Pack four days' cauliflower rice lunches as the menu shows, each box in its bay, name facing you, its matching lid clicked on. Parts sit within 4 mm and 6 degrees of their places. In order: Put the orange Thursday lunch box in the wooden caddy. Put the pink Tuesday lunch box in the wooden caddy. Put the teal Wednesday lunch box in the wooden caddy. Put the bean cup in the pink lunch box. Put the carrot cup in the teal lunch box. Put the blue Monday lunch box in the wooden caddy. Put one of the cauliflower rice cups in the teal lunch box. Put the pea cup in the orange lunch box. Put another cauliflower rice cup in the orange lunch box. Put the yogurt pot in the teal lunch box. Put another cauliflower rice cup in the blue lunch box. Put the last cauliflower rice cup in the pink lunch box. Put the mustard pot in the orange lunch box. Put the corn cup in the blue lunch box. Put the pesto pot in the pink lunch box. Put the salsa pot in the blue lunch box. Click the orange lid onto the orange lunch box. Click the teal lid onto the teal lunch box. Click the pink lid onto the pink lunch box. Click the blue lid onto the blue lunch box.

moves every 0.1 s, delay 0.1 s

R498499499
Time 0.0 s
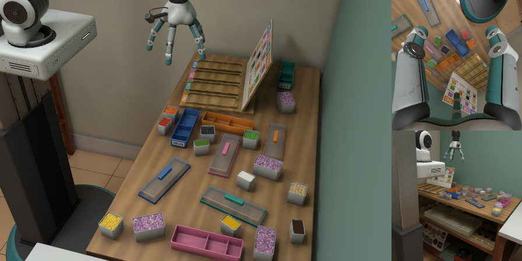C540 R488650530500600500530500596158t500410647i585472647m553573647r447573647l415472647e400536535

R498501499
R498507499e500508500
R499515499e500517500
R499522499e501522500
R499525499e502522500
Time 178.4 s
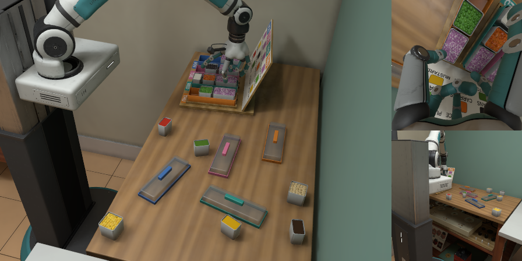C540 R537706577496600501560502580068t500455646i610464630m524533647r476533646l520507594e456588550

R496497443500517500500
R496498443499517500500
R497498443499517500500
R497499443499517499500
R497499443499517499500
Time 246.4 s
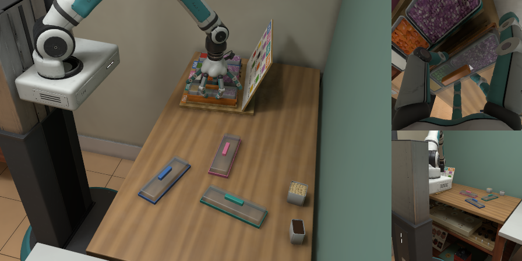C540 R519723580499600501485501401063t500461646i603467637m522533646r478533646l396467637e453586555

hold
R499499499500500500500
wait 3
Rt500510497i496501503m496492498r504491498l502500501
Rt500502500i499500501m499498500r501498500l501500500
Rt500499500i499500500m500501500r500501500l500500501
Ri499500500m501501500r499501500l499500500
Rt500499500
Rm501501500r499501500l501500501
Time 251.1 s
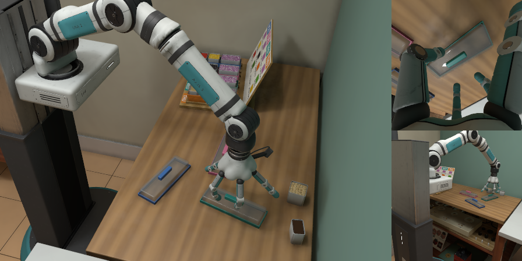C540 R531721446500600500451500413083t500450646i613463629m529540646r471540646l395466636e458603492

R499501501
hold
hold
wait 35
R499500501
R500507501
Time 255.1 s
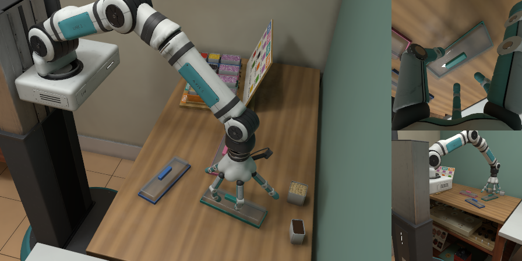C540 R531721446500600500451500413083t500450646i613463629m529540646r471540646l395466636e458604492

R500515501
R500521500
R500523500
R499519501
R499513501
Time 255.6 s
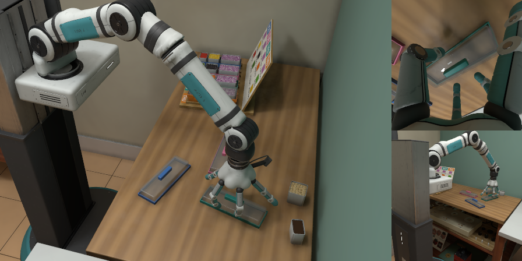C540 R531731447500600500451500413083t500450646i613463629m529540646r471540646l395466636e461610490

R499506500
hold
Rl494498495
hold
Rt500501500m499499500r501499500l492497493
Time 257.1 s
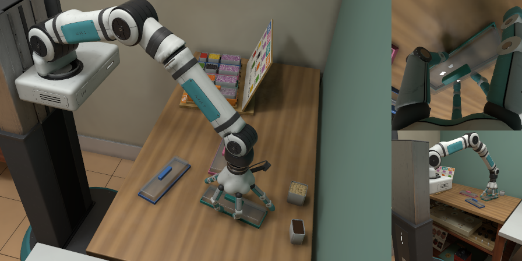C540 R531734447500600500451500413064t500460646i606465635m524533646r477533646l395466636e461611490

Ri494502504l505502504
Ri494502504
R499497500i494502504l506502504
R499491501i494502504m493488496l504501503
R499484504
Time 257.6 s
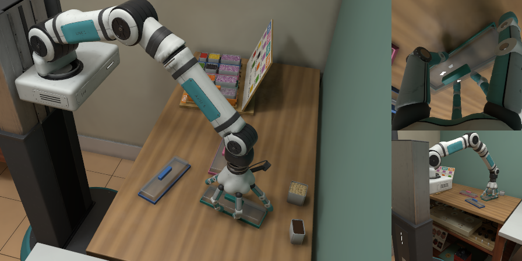C540 R531733447500600500451500413064t500460646i603467637m523533646r477533646l396467637e461610490

R498475517500499499500l505501503
R497469533501497499500
R495470549501496499500
R495475559501496500500i493502504l506502504
R495479563501496500500
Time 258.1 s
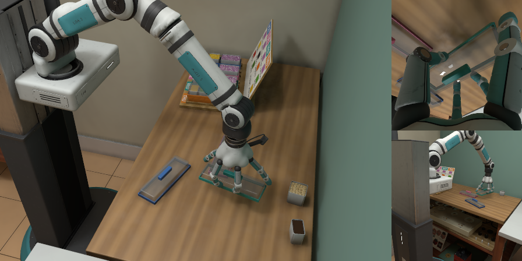C540 R530718470501600501456501410064t500460646i602467637m523533646r477533646l397467637e456594501

R495483564501496499500
R494486564502496499500
R494488565502496499500
R495489565502496499500
R495490565503495499500
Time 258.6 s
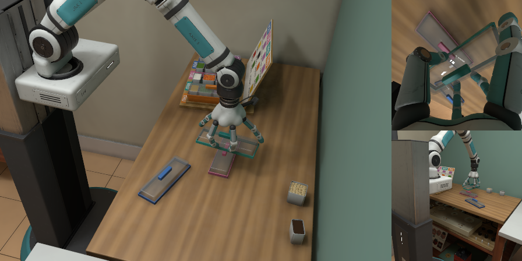C540 R528712502503600503462504408064t500461646i602467637m523533646r477533646l397467637e451582518

R494491564503495499500
R494491564503496499500
R494489564502496499500
R495488564502495499500
R494488564503495499500m494487496l507502504
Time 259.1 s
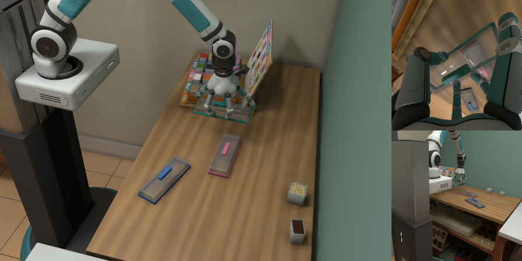C540 R525707538505600506471507405064t500461646i602467637m523533646r477533646l397467637e446576533

R495488564503496499500
R494490565503496499500
R494493565502495499500
R495496565502495499500
R495500564502496499500
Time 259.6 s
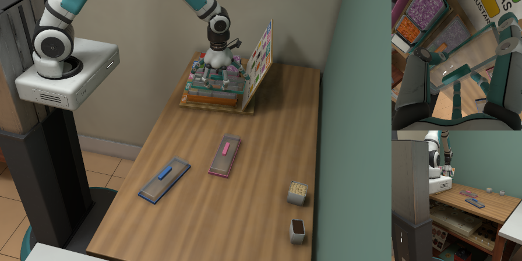C540 R523703574506599510479511403064t500461646i602467637m524533646r477533646l397467637e443575547

R495504560502496499500
R495509553502496500500
R496513541502497500500
R497516528r506487496
R498514514501499499500
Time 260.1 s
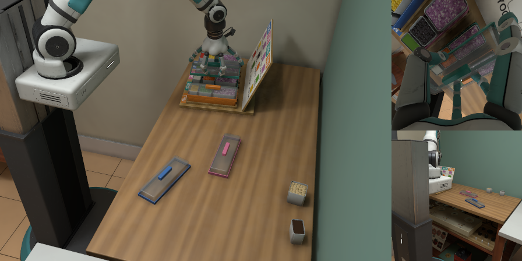C540 R521709600505599512484513402064t500461646i602467637m524533646r477533646l397467637e447581558

R498511505
R499505501
R499501499501500500500
hold
hold
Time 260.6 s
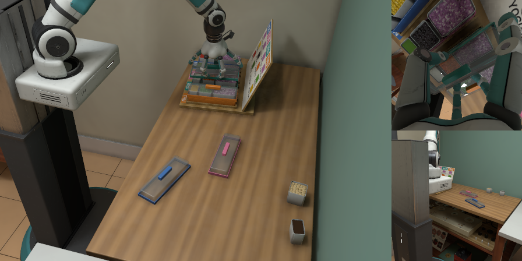C540 R521712601506599513485514402064t500461646i602467637m524533646r477533646l397467637e448583560

hold
hold
hold
hold
hold
R498498499
Rm495486496
hold
R499499499
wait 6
Rr505487496
R499501499
R500503499
R500504499
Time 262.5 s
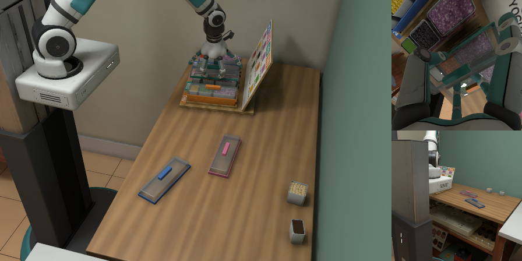C540 R521713601506599513485514402064t500460646i602467637m524533646r477533646l397467637e448583560

R500504499
R500504500
R500504500
R499504499
R499504499
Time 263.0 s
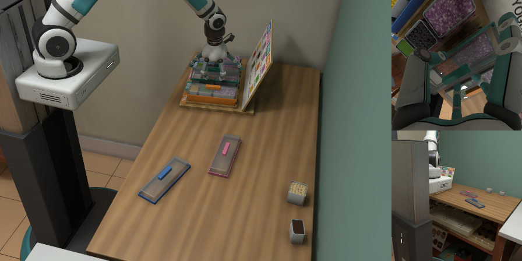C540 R522716601506599513485514402064t500460646i602467637m524533646r477533646l397467637e450585560

R500503499
R501501500
R500500501
R499501502498500501500
R499503502495500501500
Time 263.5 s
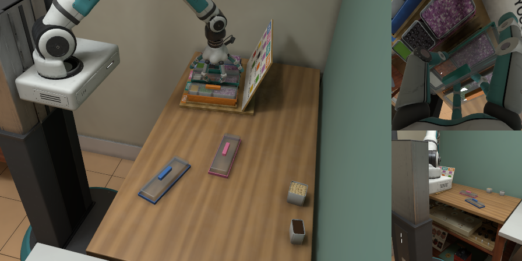C540 R522718601506599513485513402064t500460646i602467637m524533646r477533646l397467637e451587561

R499503501495500501500
R496502499496500501500r504486496
R496501497
R497502497
R500502499
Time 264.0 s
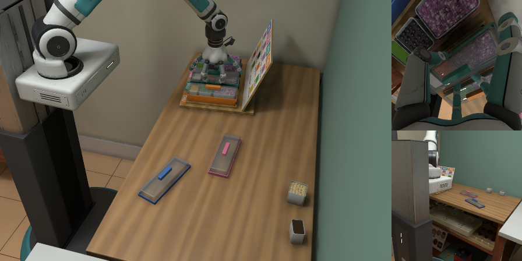C540 R522720601504600506485507401064t500460646i602467637m524533646r477533646l397467637e452588563

R502501502
R502501502
R500501501498500501500m496485495
R500502500496500502500
R499501501495500502500
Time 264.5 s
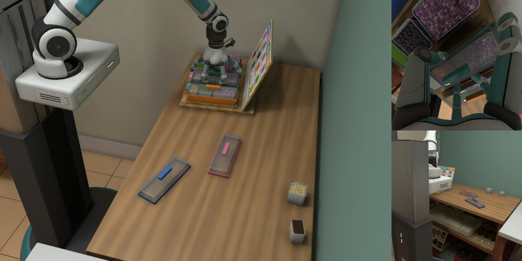C540 R522721602502600504485504401064t500460646i602467637m524533646r477533646l397467637e453591565

R498500500496500502500
R497500499
R496501498
R497502498
R498504499
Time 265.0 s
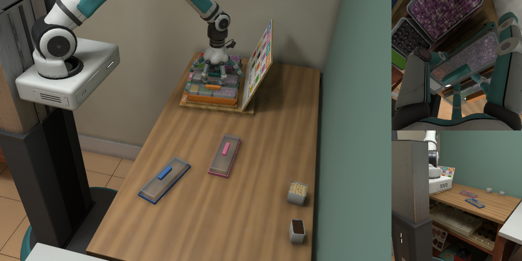C540 R522722602500600500485500401064t500460646i602467637m524532646r477532646l397467637e454592566

R498506499
R498508499
R498510499
R498512499m492489496r508489496
R498514499
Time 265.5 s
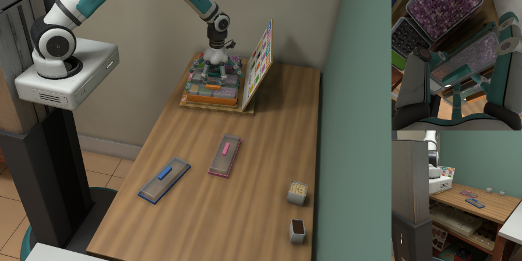C540 R522723602501600500485500401064t500460646i603467637m524532646r477533646l396467637e454593566

R497516498
R500500499500500500500
R500499499
hold
hold
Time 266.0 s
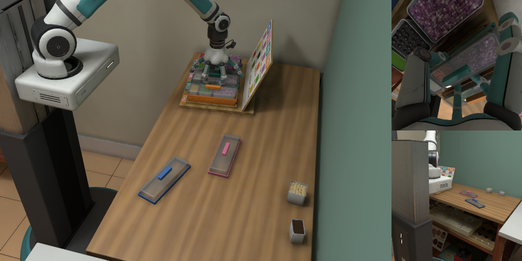C540 R523723602500600500485500401063t500461645i603467637m522534646r478534646l396468637e454593566

hold
hold
R499499499500500500500
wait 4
R499499499500500500500
hold
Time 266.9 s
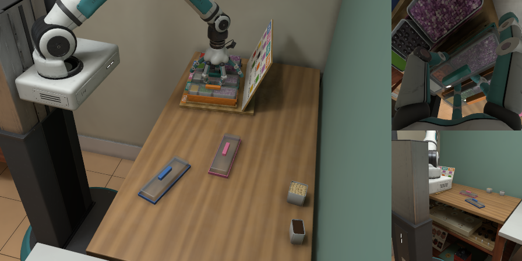C540 R523723602500600501485501401063t500461646i603467637m522534646r478534646l397467637e454592566

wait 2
Rt500509498i496501503m497492498r504492498l504501503
Rt500502500i499500501m499498500r501498500l501500501
Rt500499500i499500500m500501500r500501500l501500500
Ri499500500m500501500r499501500l501500500
Rt500499500m501501500
Rt500499500m501501500r499501500
Rt500497500m502503500r498503500
Rt500491500i504499498m505505500r495506500l497499498
Rt500493500i504498497m506505500r494505500l495498497
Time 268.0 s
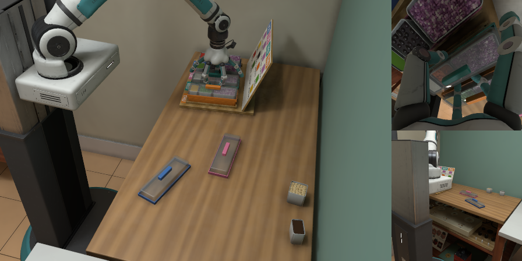C540 R523723602500600501485501401070t500457646i603467636m523536646r477536646l396467636e454592566

Ri507497495m506505500r494505500l496497497
Rt500498500i506498495m505504500r495503500l495497495
Rr496503500
Rm503503500l496499497
Ri503499497
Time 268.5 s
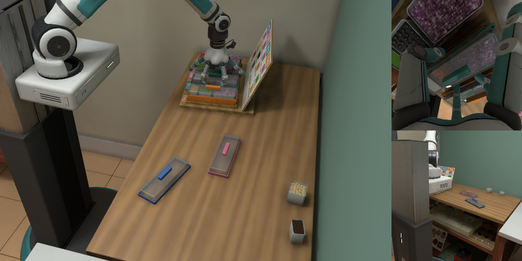C540 R523723602500600501485501401084t500450646i610464632m530540646r470540646l389464630e454592566

R498497499
R498492499
R499484497500499500500m500501501
R500473490499496500500i502499498m498499500r501499500
R501468479500492500500m498498500r502499500
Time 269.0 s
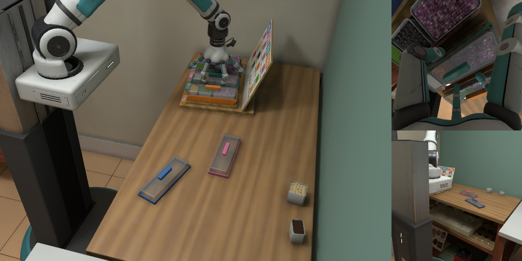C540 R523718601500600500486500401087t500450646i612464630m531542647r469542646l387463629e452589564

R502471465500486500500
R502478453500481500500i500500499
R503485448500479500500
R503491446499478500500
R503497446499478500500i503499497
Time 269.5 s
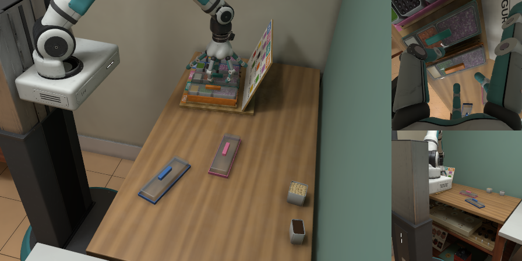C540 R524706579500600501517501402085t500450646i610464631m530541646r470541646l387463629e448580551

R503500446500478500500i504499496
R502502445500478500500i504499496
R502502445499478500500i502499498
R503501445499478500500
R503500445499478500500
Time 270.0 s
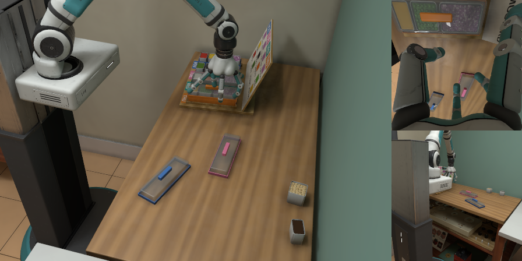C540 R527707547500600500559500419085t500450646i610464631m530541646r470541646l387463629e449578538

R502501446499478500500i503499497
R502503446499477500500
R503507446499478500500
R503510448499479500500
R502514452500480500500
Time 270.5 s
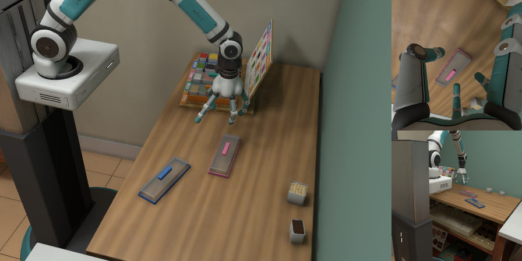C540 R528710520500600500585500447085t500450646i611464631m530541646r470541646l387463629e452581526

R502517459500483500500
R501519470499488499500
R500518480499492499500
R499514489499496500500
R499510495
